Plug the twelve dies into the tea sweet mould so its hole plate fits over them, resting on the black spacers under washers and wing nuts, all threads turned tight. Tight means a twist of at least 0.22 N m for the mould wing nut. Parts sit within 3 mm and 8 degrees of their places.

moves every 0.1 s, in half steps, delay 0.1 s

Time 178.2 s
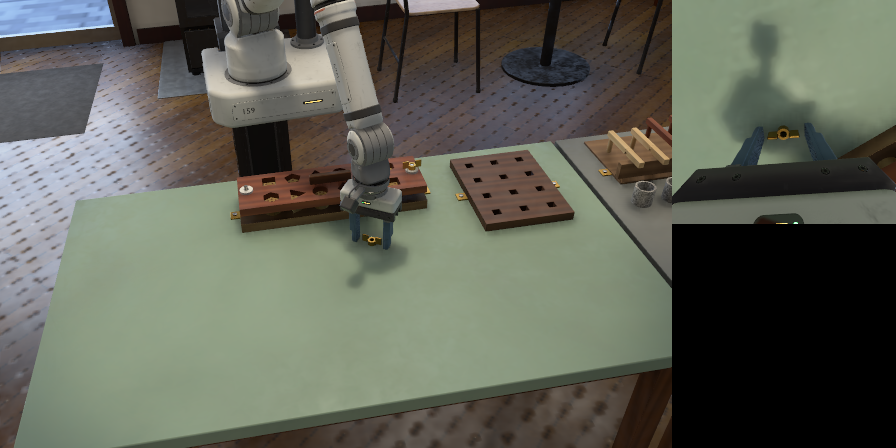C538 R506711509500600501409500541056e480578556

hold
R500500500500500500475
hold
hold
hold
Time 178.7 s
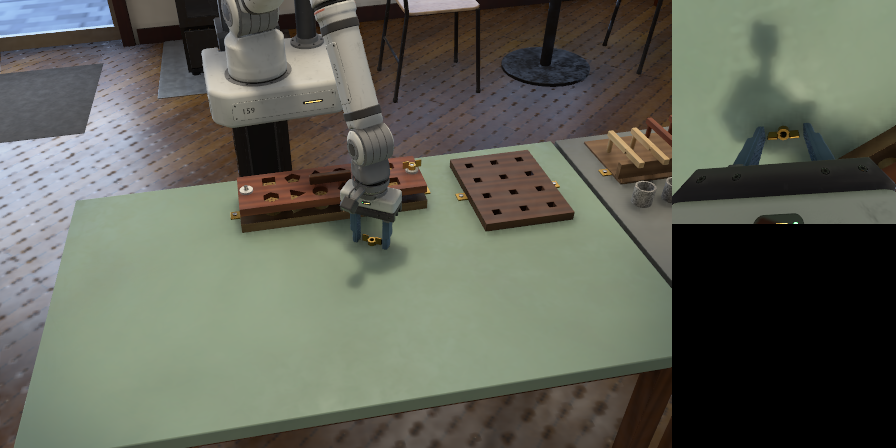C538 R506711509500600501409500541048e480578556

hold
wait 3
R500496500
R500478500
R498454501500498500500
R489426505500494500500
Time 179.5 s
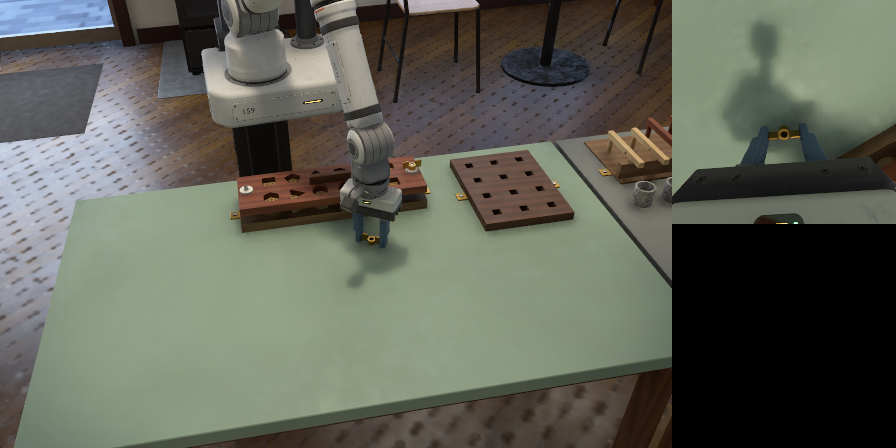C538 R506710509500600501409500541041e480577556

R478410509500490500500
R455410518500488500500
R431424529500488500500
R411448537500488500500
R400470542500488500500
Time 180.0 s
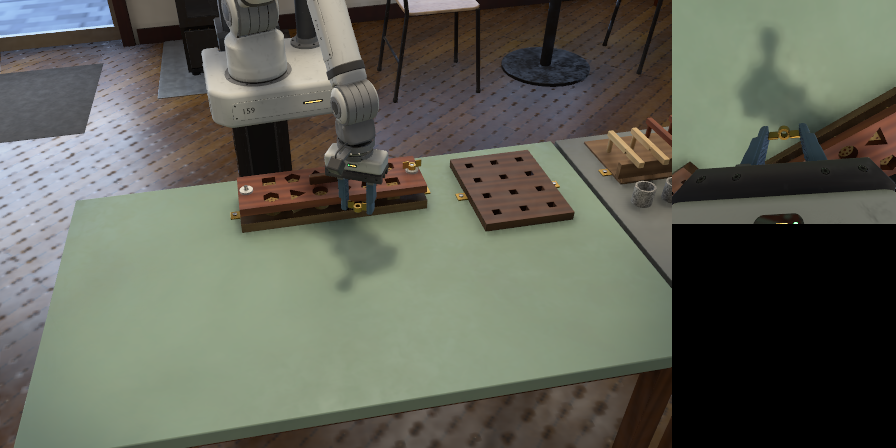C538 R497690512500600500406500533041e471561566

R396488544501490502500
R394496544501490502500
R394498544501490502500
R392500545501492502500
R392500545501492502500
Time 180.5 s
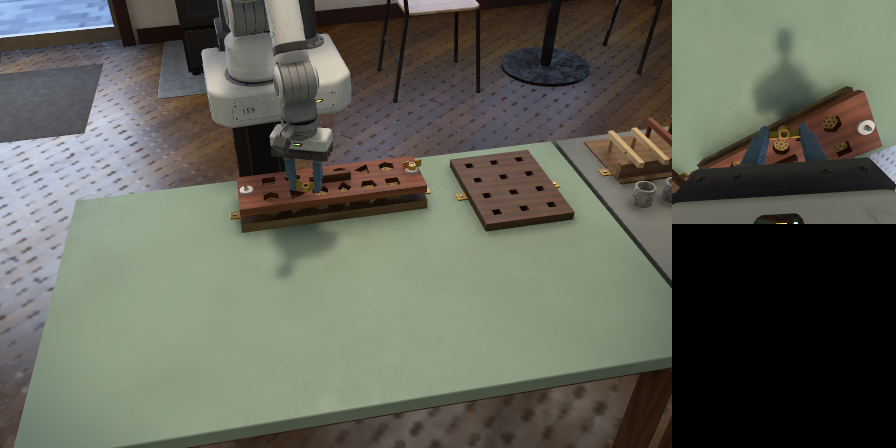C538 R471686523501600500403501524041e457551573

R394500544500490500500
R397500541500490500500
R407504538501492502500
R437518527501494502500
R469530514501496502500
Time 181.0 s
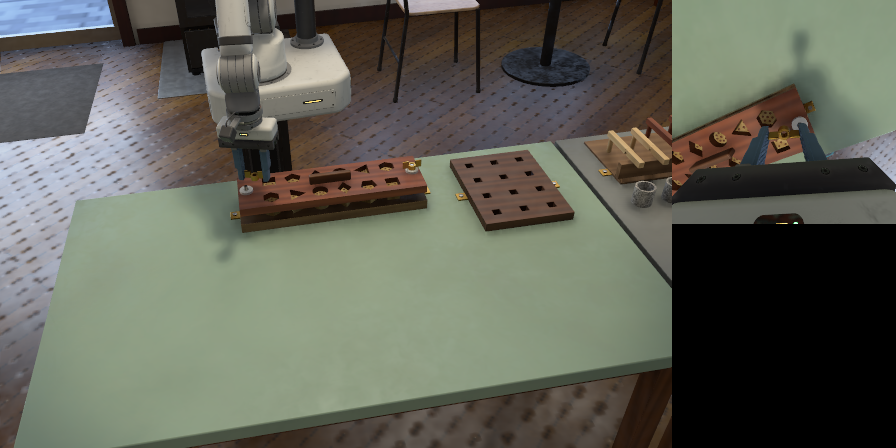C538 R445687534501600500401501516041e443547578

R489524503
hold
hold
hold
R503508503
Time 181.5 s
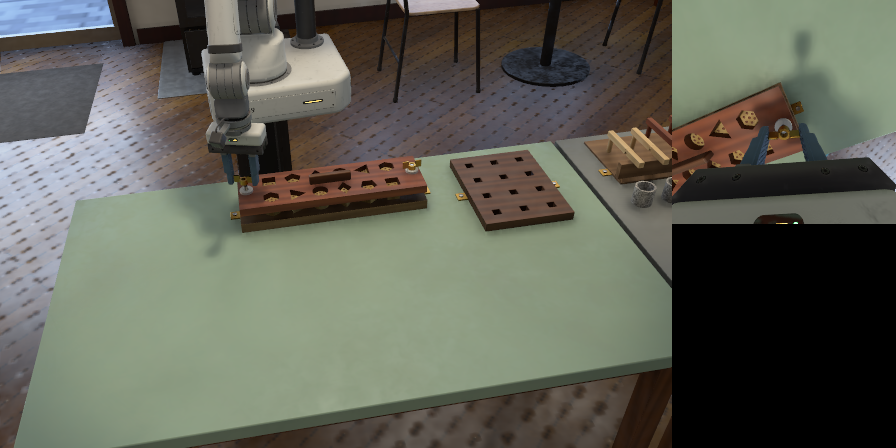C538 R440691536500600500401500515041e440548575

R502514506
R502516506
R501514502
hold
R500504500
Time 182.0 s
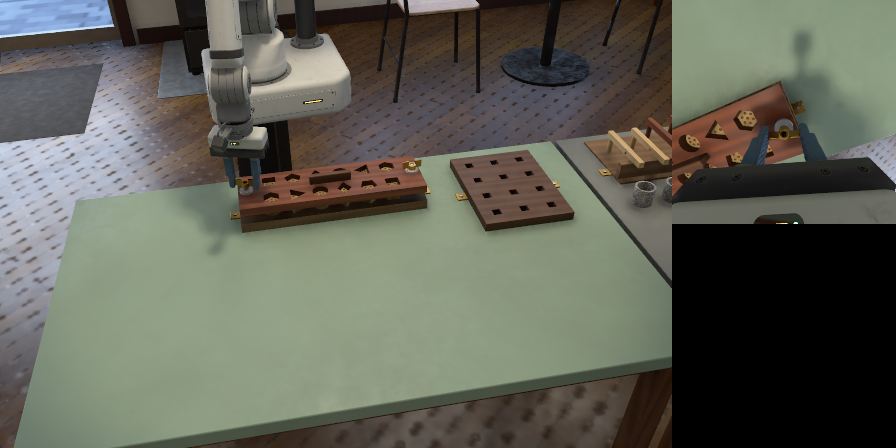C538 R441694537500600500401500515041e441550573

hold
hold
R498502501500538500500
R498504501500576500500
R499504502500596500500
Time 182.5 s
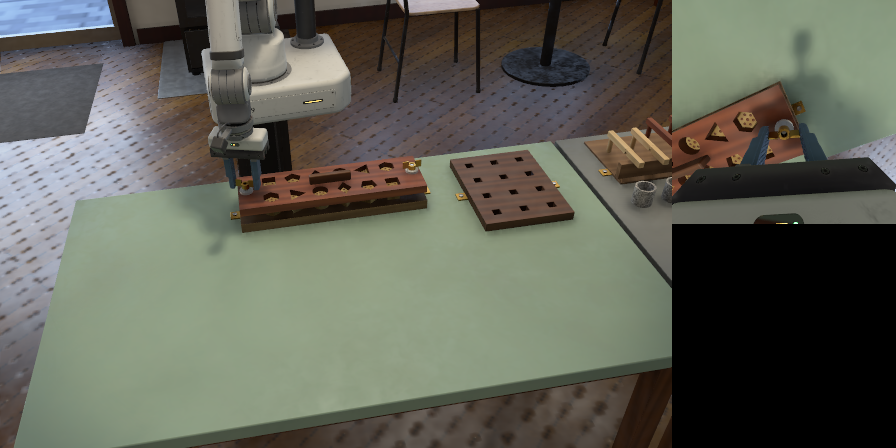C538 R441694537500600500403500523041e441550573

R499504502500600500500
R501504502500600500500
R501504502500600500500
R501504502500600500500
R501504502500600500500
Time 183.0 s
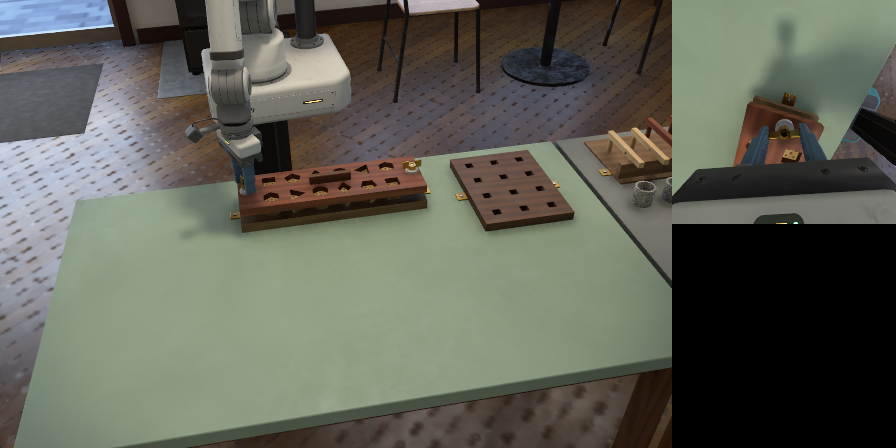C538 R441694537500600500454500589041e441550573

R501504502500600500500
R501504502500600500500
R501504502500600500500
R501504502500594500500
R500500500500562500500
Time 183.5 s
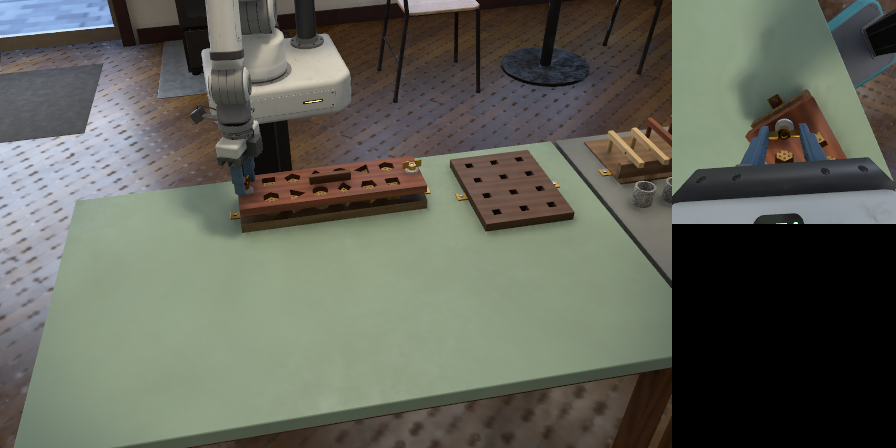C538 R441694537500600500538500592041e441550573

R500496500
R500494500
hold
hold
R500494500500500500515
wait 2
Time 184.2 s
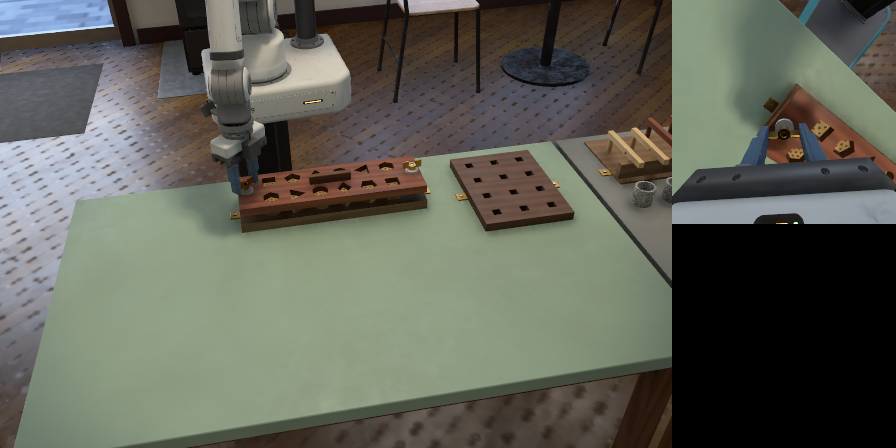C538 R441694537500600500562500579041e441550573

hold
hold
hold
R501502502
hold
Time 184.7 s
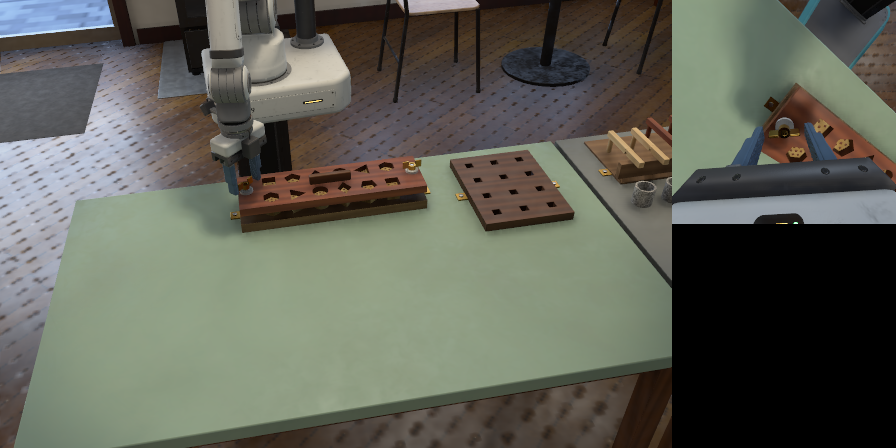C538 R441693537500600500562500579056e441550573

R500504500500478500500
R500502500500436500500
R500500500500404500500
R500498500500394500500
R500500500500392500500
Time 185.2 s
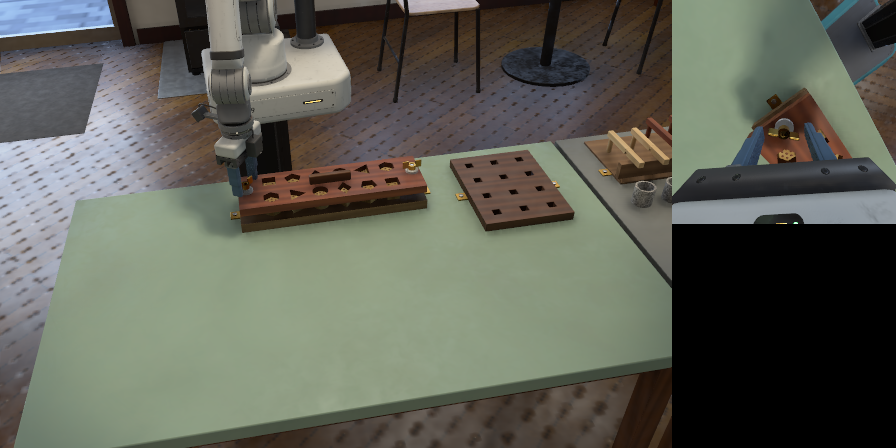C538 R441694537500600500528500596056e441550573

R500500500500392500500
R500500500500414500500
R500500500500456500500
hold
hold
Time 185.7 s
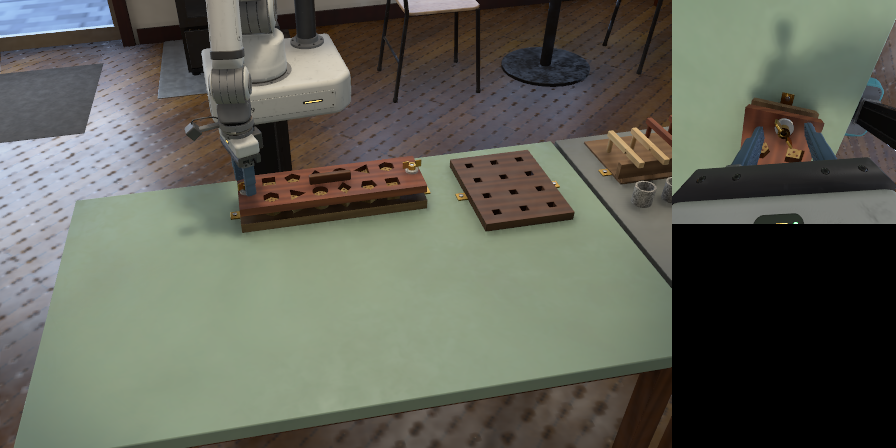C538 R441694537500600500454500589056e441550573

R500500500500500500500
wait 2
R490498507500486500500
R477498513500474500500
R459500508500466500500
R446500501500466500500
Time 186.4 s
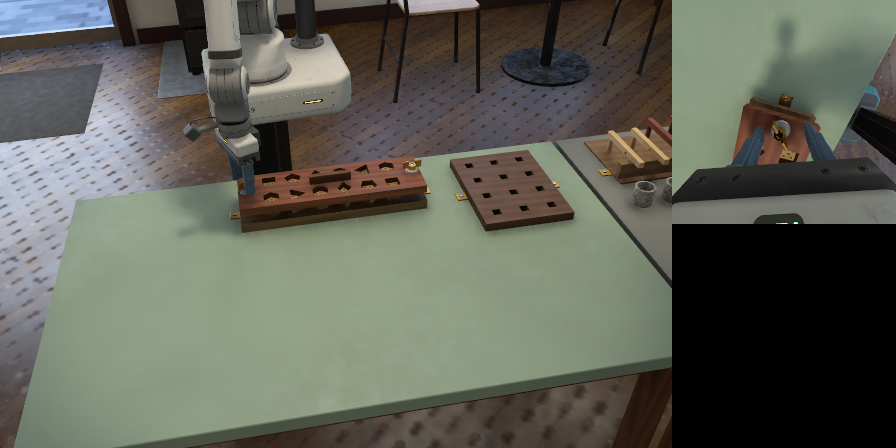C538 R439694538500600500445500584056e440550573

R451500510500466500500
R467500529500466500500
R494500543500466500500
R518500545500466500500
R538500528501466502500
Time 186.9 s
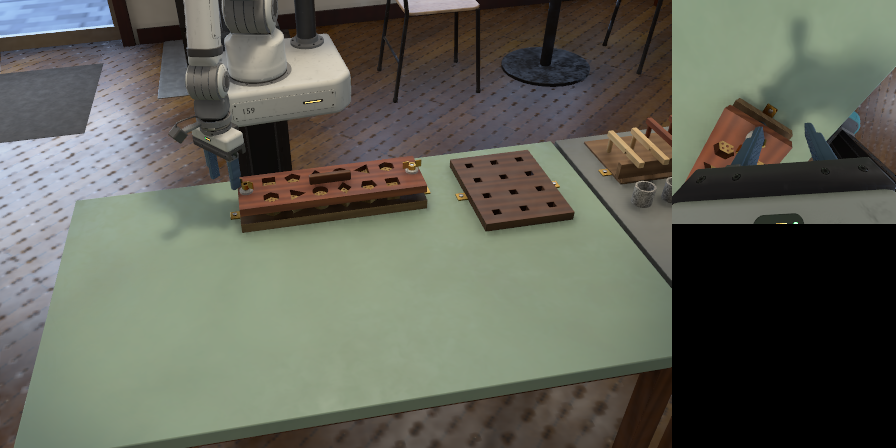C538 R430694543501600500423501564056e434549575

R545500505501466502500
R535500471500466500500
R520500448502464499500
R496500437500464500500
R475500438499466498500
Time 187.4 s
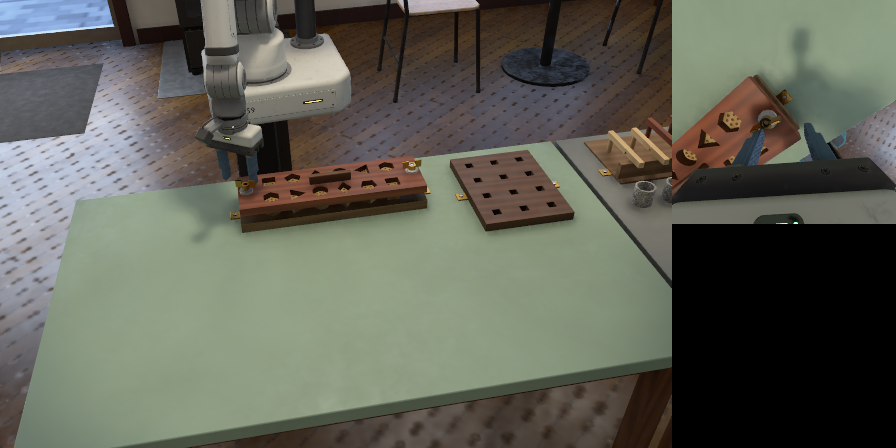C538 R438694542500600500407500537055e439549574

R458500456499468498500
R451502483498468501500
R460500514498466501500
R475500537498466501500
R499500546500466500500
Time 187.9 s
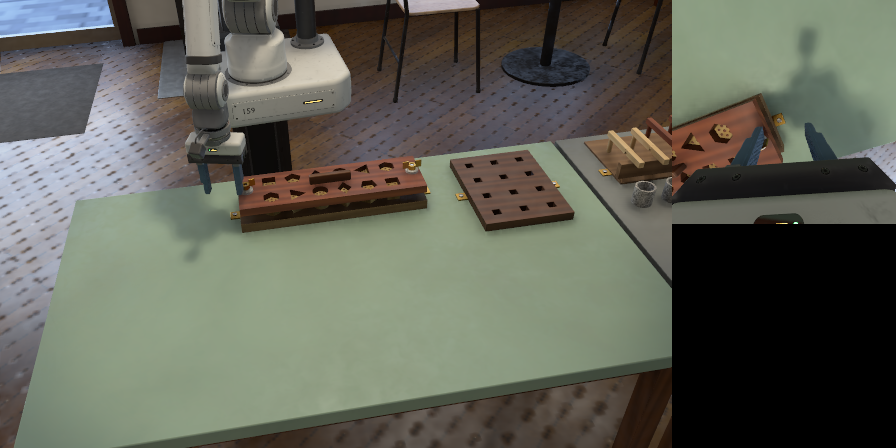C538 R429694534500600500400500508057e433551571

R521500544501466502500
R539500520501466502500
R547500490500466500500
R542500460502464499500
R530500441500464500500
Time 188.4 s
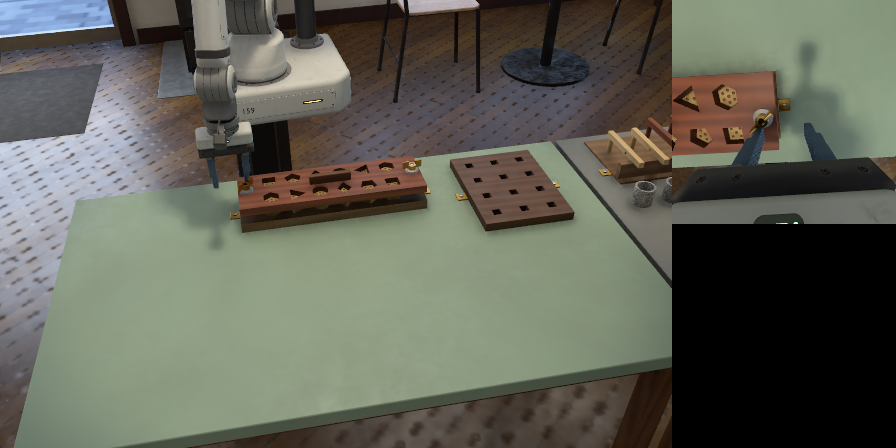C538 R434694540500600500402500478055e437550573

R508500435500466500500
R484500446499466498500
R464500471499466498500
R456500499500468500500
R463500524500468500500
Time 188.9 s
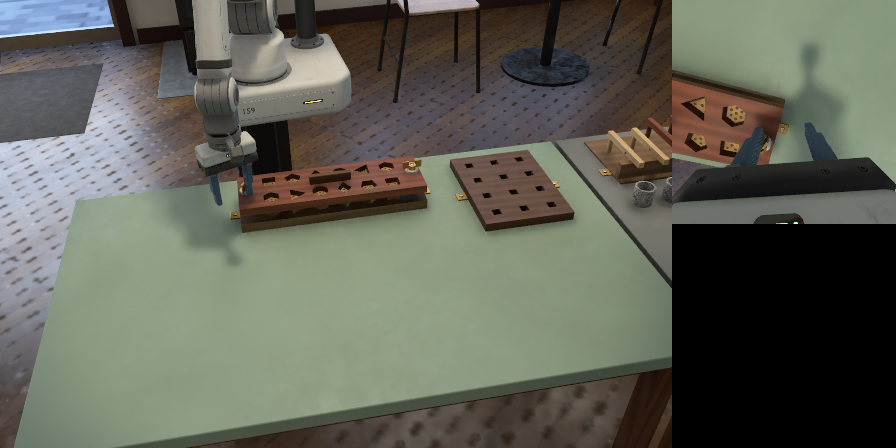C538 R435694528500600500414500449057e437553569

R479500542498466501500
R505500544498466501500
R531500535500466500500
R553500509502466499500
R561500488502464499500
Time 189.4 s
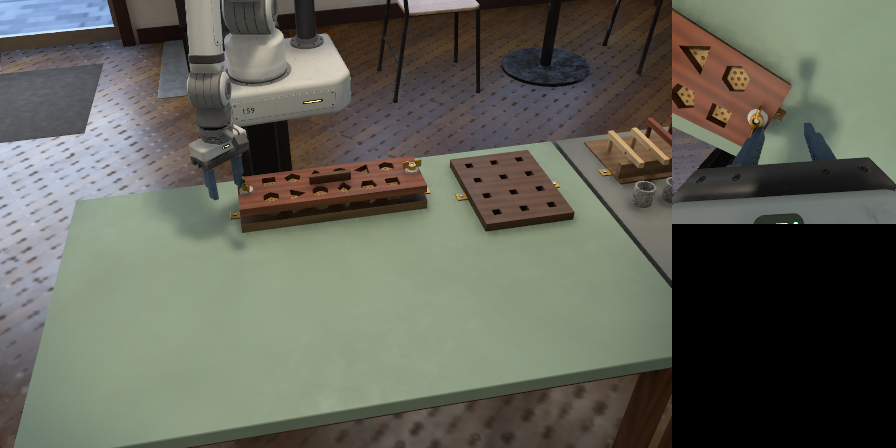C538 R432695535500600499433500426055e435551572

R554500463500464500500
R536500447500466500500
R505500448500468500500
R478500461500466500500
R459500481498466499500
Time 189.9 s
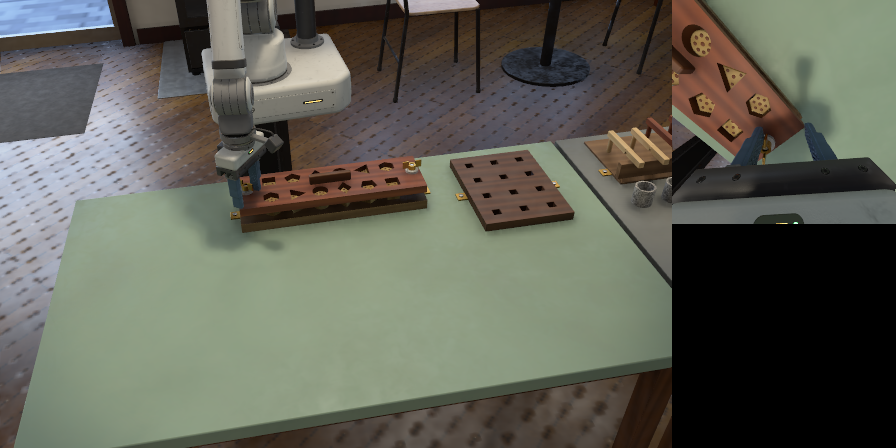C538 R442695527500600501459501409057e442553568

R454500506499466498500
R469500528500466500500
R492500542498466501500
R523500541499466502500
R539500539501466502500
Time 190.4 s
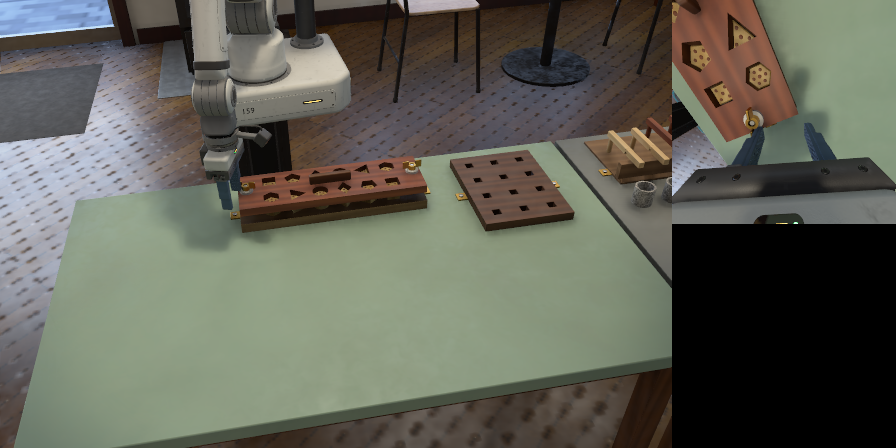C538 R435695529501600500488500401055e437553569

R536500535502466499500
R524500532502464499500
R505500524500456500500
R501500510500448500500
R501500502500462500500
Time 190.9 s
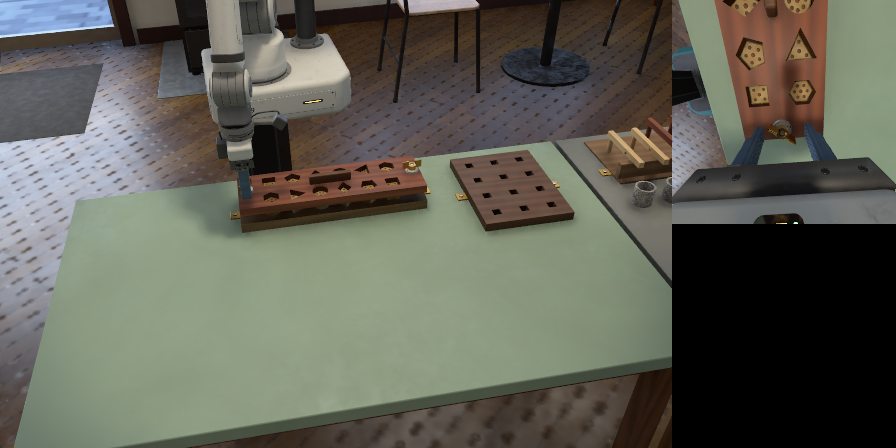C538 R441695537500600500521500402056e441551572

hold
hold
hold
R500500500500500500460
R500500500500500500460
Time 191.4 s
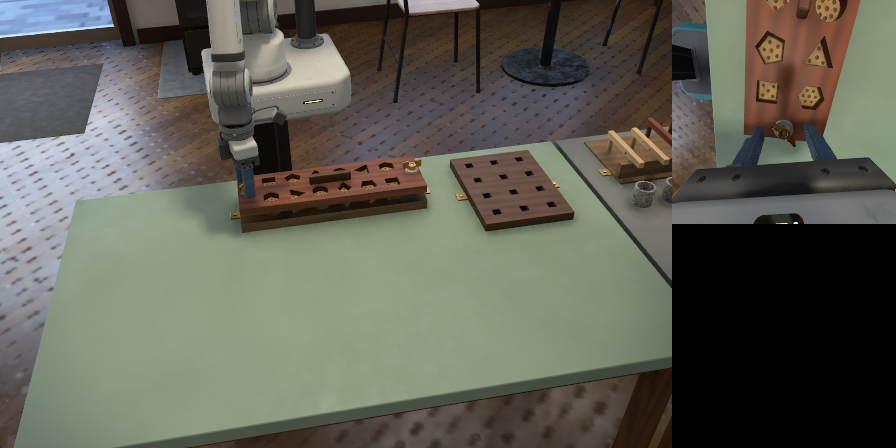C538 R441695537500600500537500407056e441551572

R500500500500500500460
R500500500500500500460
R500500500500500500460
hold
hold
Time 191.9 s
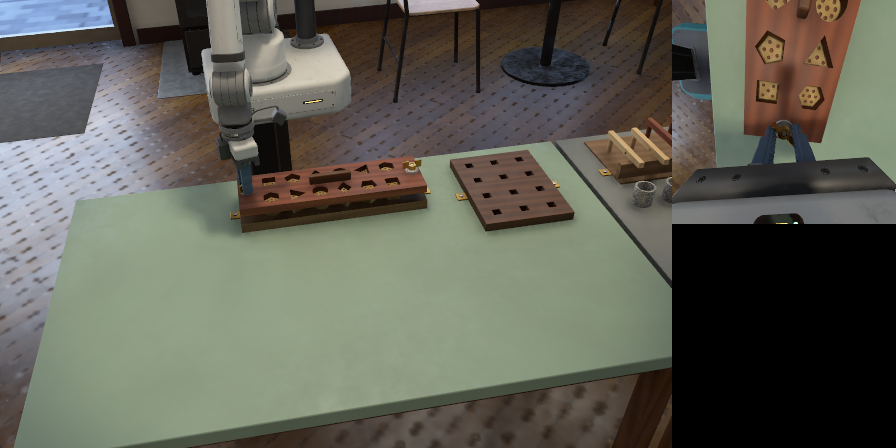C538 R441695537500600500538500407019e441551572

hold
R500500500500508500500
R500500500500544500500
R500500500499584498500
R500500500499606498500
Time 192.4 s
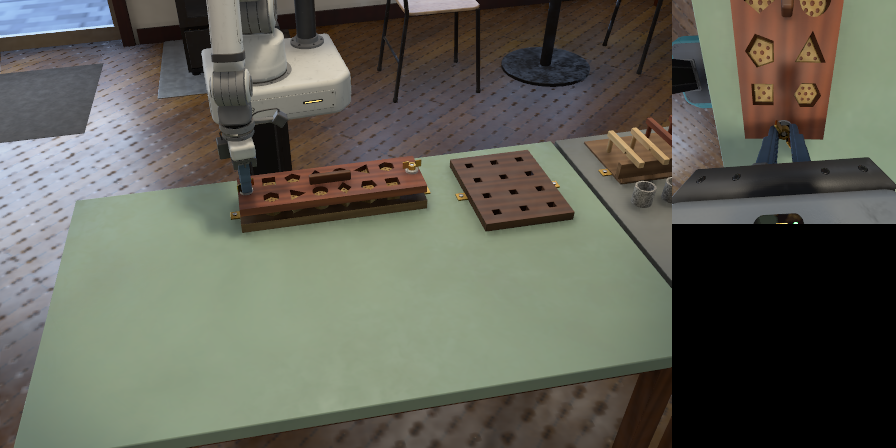C538 R441695537500600500519500402015e441551572

R500500500500610500500
R498500501502610499500
R498498501502608499500
R498498501500596500500
R498498501500584500500
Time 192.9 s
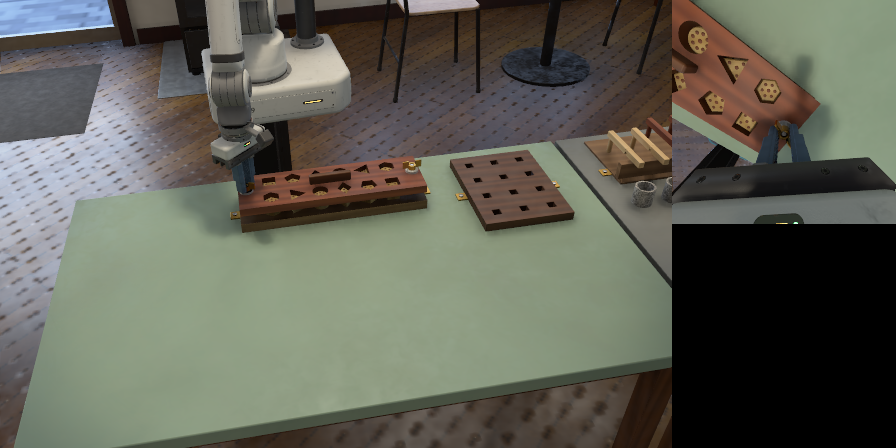C538 R441695537500600500431500428015e441551572

R500498500500576500500
R500498500500570500500
R500498500500548500500
hold
hold
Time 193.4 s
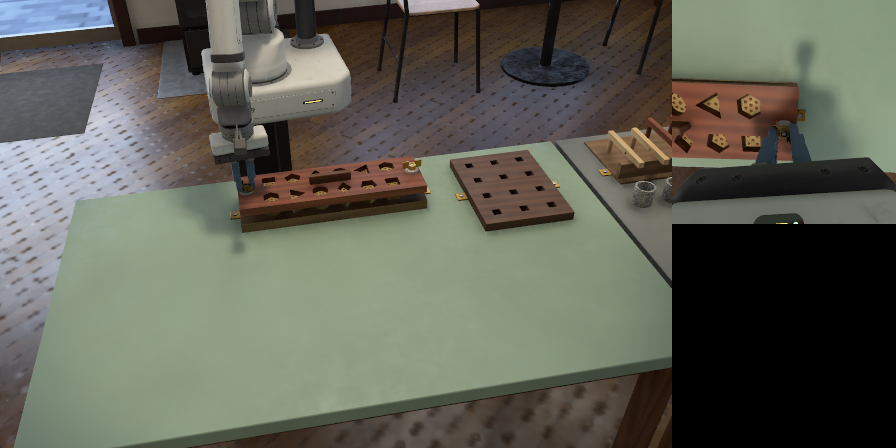C538 R441695537500600500404500473016e441551572

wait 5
R500496500500504500540
R500496500500504500540
R500496500500502500540
R500496500500502500540
R500500500500502500540
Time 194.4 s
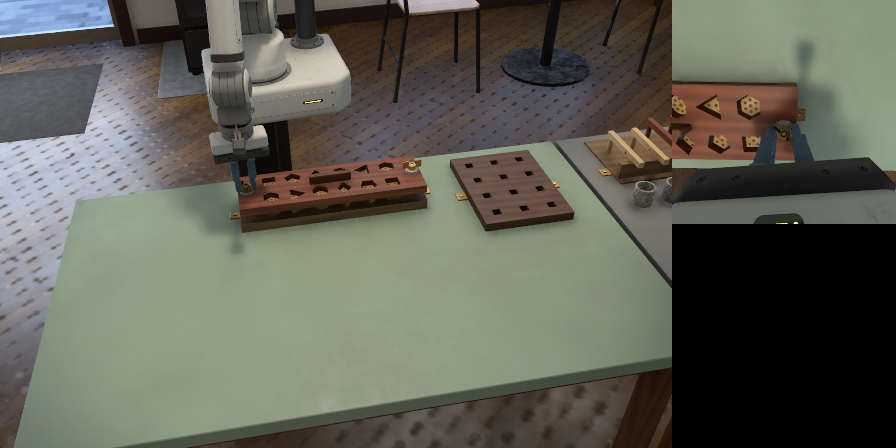C538 R441695537500600500404500473025e441551572

R500502500500502500536
hold
hold
hold
hold
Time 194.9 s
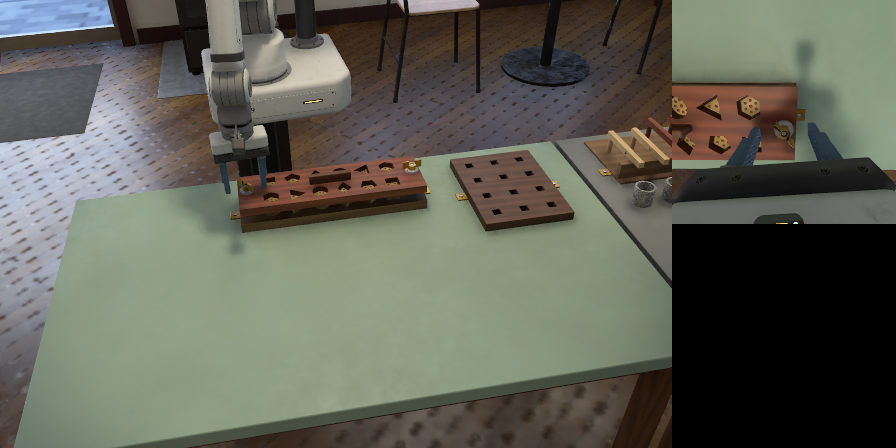C538 R441695537500600500403500474069e441551572

R500490500
R500474500
R500456500
R500442500
R500428500
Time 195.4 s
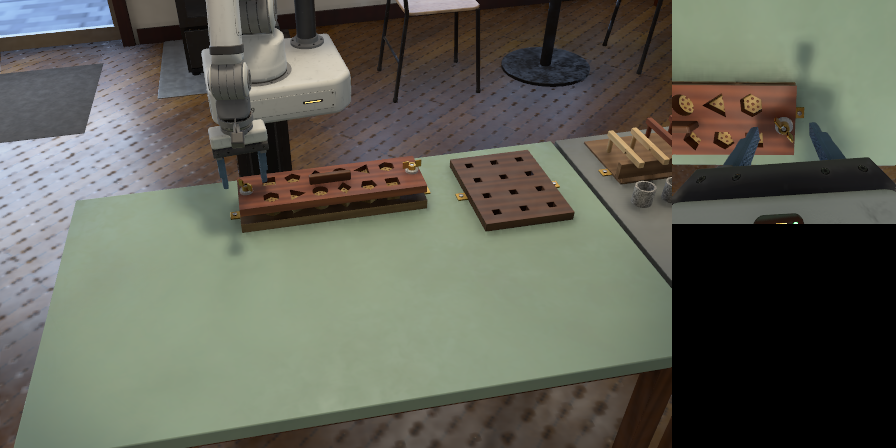C538 R441690537500600500403500474070e441548576

R500418500
R500414500
R500416500
R500428500
R500446500
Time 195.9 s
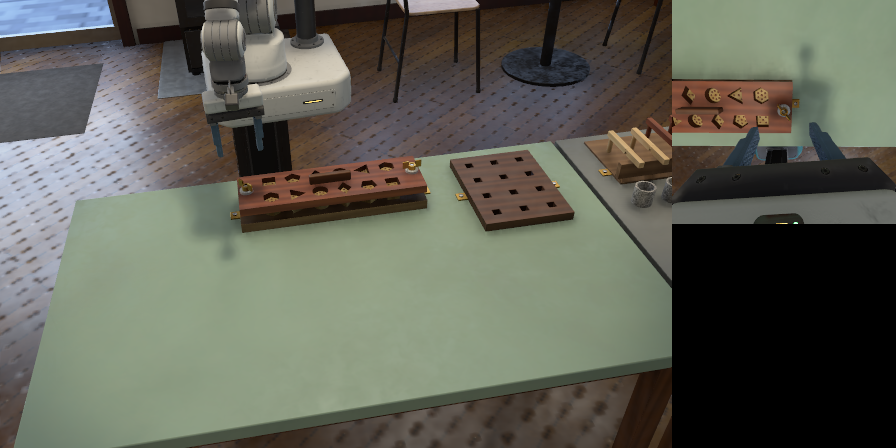C538 R441670537500600500403500474070e441539594

R500468500
R499486498
hold
hold
hold
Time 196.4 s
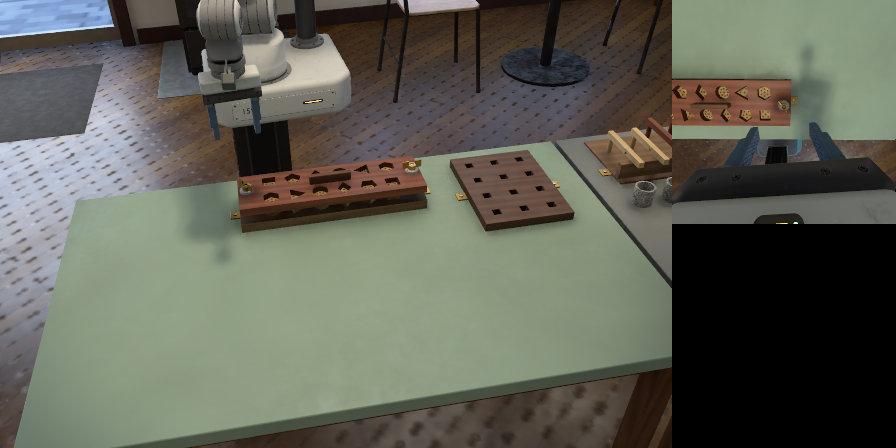C538 R441662537500600500403500474070e441537601

hold
hold
R500502500
hold
hold
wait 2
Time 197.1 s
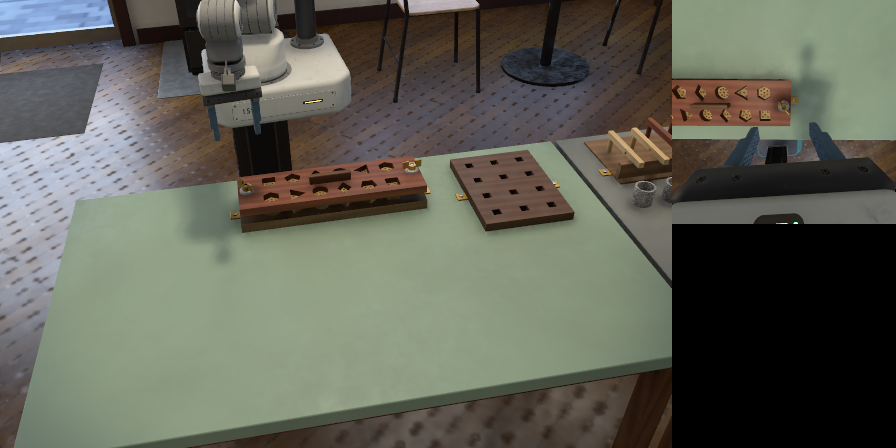C538 R441663537500600500403500474070e441537600

hold
hold
hold
hold
hold
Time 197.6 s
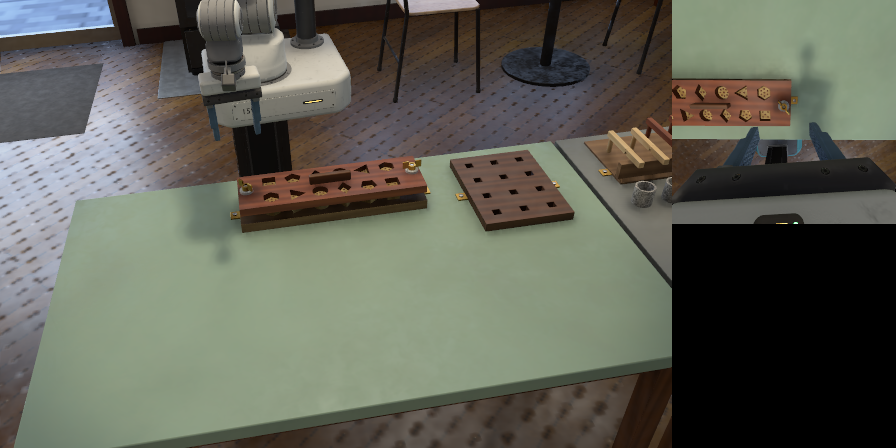C538 R441663537500600500403500474070e441537600

done
